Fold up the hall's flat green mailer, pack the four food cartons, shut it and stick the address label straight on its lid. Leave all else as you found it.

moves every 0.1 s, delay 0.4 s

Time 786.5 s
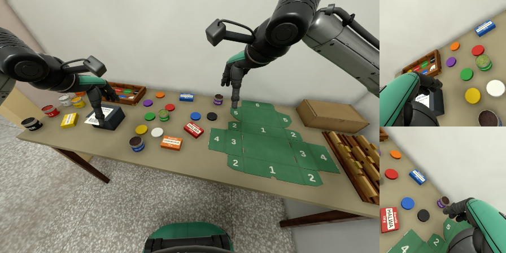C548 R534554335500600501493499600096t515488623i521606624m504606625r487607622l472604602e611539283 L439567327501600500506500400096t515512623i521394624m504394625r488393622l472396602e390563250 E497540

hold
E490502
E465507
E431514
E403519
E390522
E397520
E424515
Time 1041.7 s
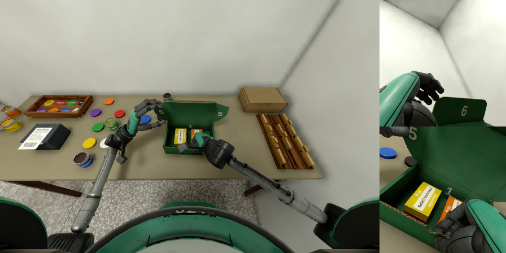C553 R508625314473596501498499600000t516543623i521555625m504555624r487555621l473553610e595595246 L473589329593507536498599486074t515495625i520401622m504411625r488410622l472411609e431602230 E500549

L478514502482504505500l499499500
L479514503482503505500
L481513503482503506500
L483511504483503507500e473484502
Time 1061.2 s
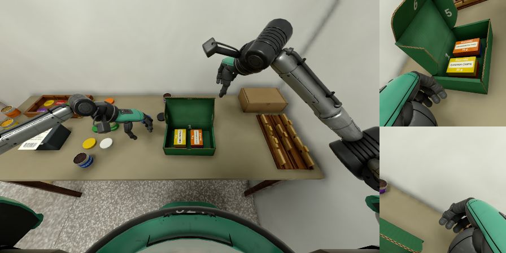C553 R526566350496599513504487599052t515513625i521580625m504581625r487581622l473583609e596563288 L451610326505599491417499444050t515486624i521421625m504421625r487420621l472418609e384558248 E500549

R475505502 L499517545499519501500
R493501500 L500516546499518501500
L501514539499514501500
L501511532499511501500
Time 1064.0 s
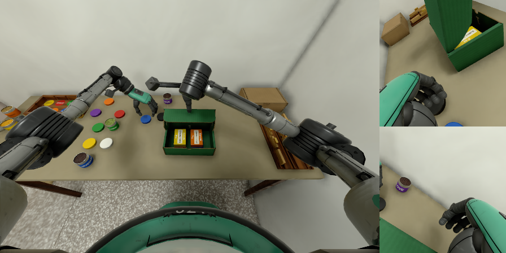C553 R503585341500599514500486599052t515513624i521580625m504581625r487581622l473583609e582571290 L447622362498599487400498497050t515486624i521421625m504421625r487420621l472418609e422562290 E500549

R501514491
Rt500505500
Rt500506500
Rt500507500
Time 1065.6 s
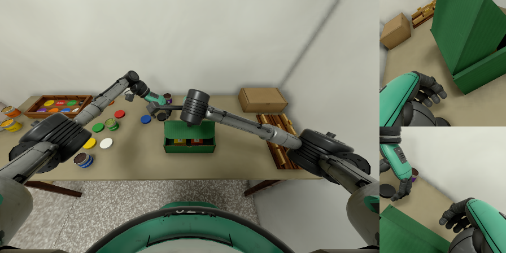C553 R503593333500599513500487599050t515515624i521580625m504581625r487581622l473583609e584574287 L468626360500599486400499493050t515486624i521421625m504421625r487420621l472418609e426567289 E500549

L504501496
Rt501501501
hold
hold
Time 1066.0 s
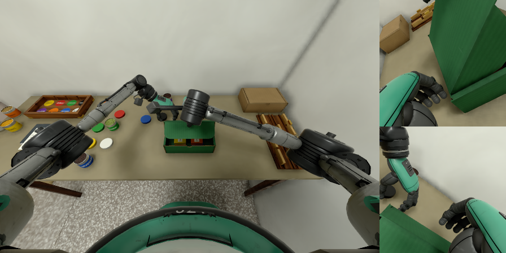C553 R503593333500599513500487599051t515515624i521580625m504581625r487581622l473583609e584574287 L475627356500599486400499492050t515486624i521421625m504421625r487420621l472418609e424570286 E500549

hold
hold
L500500501
hold
L500500501
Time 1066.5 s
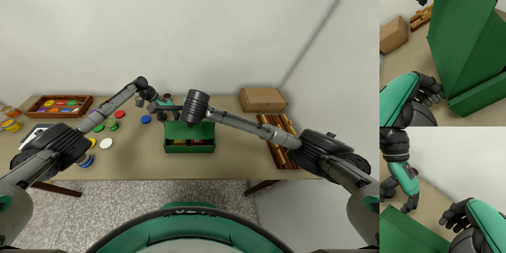C553 R503593333500599513500487599052t515513625i521580625m504581625r487581622l473583609e584574287 L476628355500599486400499492050t515486624i521421625m504421625r487420621l472418609e424571286 E500549

hold
hold
R500500497501499500500t501502499 L499499498500499501500
R501498493 L499499496
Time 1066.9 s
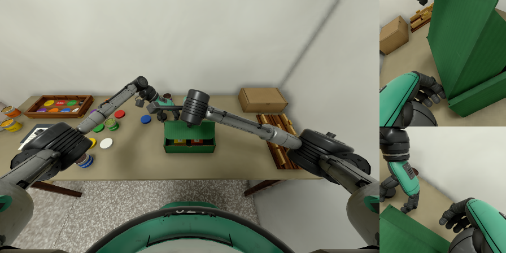C553 R503593333500599513500487599052t515513625i521580625m504581625r487581622l473583609e584574287 L476628356500599486400499492050t515486624i521421625m504421625r487420621l472418609e425571286 E500549

R501497491500499500500 L499499496500498500500
R501497491500499500500 L500499497
R501498491500499500500t500498500
R500499491t500498501 L500500499
R500500491t500497501 L500500498
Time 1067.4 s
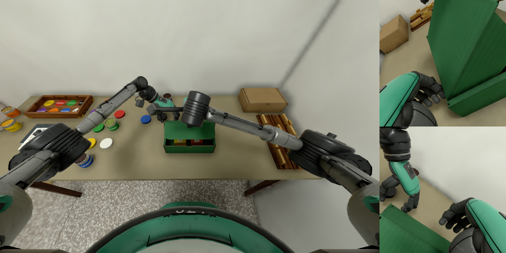C553 R503593330500599514499486599049t516516624i521580625m504581625r487581622l473583609e585574286 L475627354500599486400499491050t515486624i521421625m504421625r487420621l472418609e423571285 E500549

R500500491
R500500494
Rt500498500
hold
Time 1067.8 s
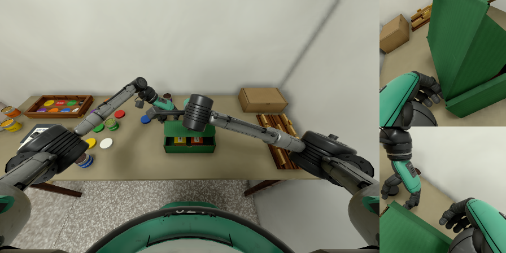C553 R503592326500599514498486599051t516514624i521580625m504581625r487581622l473583609e586575285 L475627354500599486400499490050t515486624i521421625m504421625r487420621l472418609e422571284 E500549

hold
Rt499499500
hold
R500499499 L500500499
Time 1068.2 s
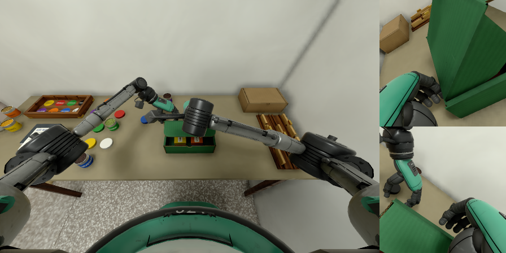C553 R504592325500599514498486599053t515513624i521580625m504581625r487581622l473583609e586575285 L476627354500599486400499490050t515486624i521421625m504421625r487420621l472418609e422571284 E500549

hold
L500500499
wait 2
R500506500
R500511500
R501513500t500501500
R501513501t500501500
R500513503499500500500
R500513503498500500500
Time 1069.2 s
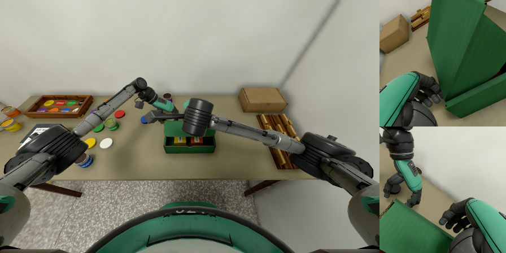C553 R503594325500599514498486599053t515512624i521580625m504581625r487581622l473583609e586576285 L476627353500599486401499490050t515486624i521421625m504421625r487420621l472418609e422572284 E500549

R500513503t500502500
R501513504499500500500i501500500
R501513505t500504500e503500499
R500513505t500506500i500498500m500499500r500495500l500496500
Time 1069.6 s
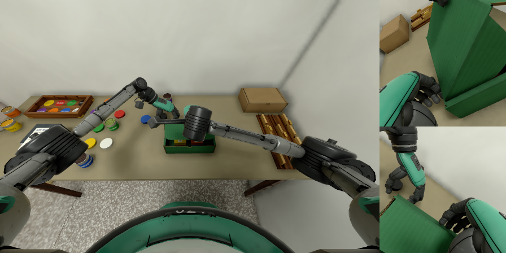C553 R504599326500599512498488599054t515512624i521580625m504581625r487581622l473583609e587577283 L476627354500599486401499490050t515486624i521421625m504421625r487420621l472418609e422572284 E500549

R500514505t500510500i500496500m500498500r500494500l500494500
R501514504501500500500
R501514502503500500500t501512499i500498500r500499499l500498500
R501515501504500500500r500499500
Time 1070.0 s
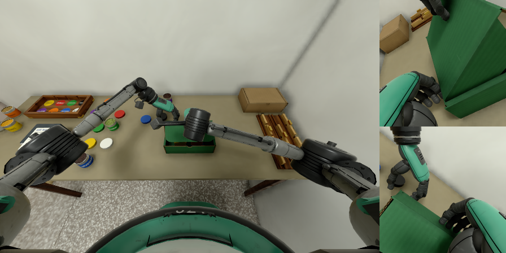C553 R504604327500599511498489599057t515509624i521580625m504581625r487581622l473583609e587578283 L476627354500599486401499490050t515486624i521421625m504421625r487420621l472418609e422572284 E500549

R501516499504500500500 Li501499500
R501515496503500500500t501510499m500498500r500499500
R501514494t501509500
R501512493498500500500i500499500r500498500
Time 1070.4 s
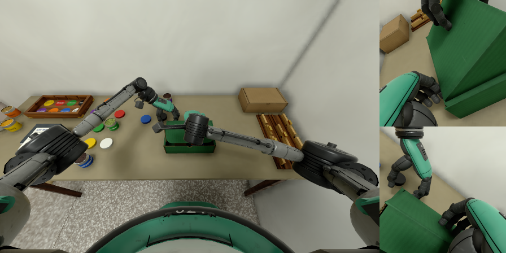C553 R503608328500599515498485599055t515509625i521578625m504581625r487576621l473577609e588579281 L476627354500599486401499490050t515486624i521421625m504421625r487420621l472418609e422572284 E500549

R501507495i500497500r500499500
Rt500510499
Rt500511499i500495500
Rt500512499m500495500r500498500
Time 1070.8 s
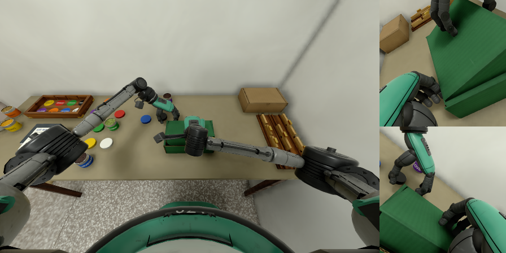C553 R504613326500598519497481598055t515510624i521579625m504582625r487575622l473577609e589581278 L476627354500599486401499490050t515486624i521421625m504421625r487420621l472418609e422572284 E500549

R500502499498501500500i500494499m500494499
R500503498493501500500t500508500i500497500m500497500r500502500l500503500
R500504496488500500500t500501500i500503500m500501500r500508500l500506501
R501505495485500500500t500495500i500507500m500504500r500512500l500511500e497497505
R501505495484500500500t500493500i500507500r500510500l500507500
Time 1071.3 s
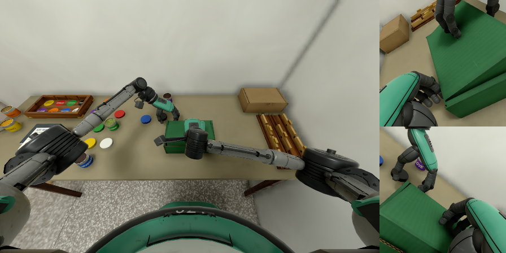C553 R504614325500598518497482598056t515511625i521580625m504583626r487575622l473577609e589581278 L475627353500599486401499490050t515486624i521421625m504421625r487420621l472418609e422572284 E500549

R500505497485500500500m500501500l500504499
R500505499487500500500l500502499
R500504499492500500500
hold
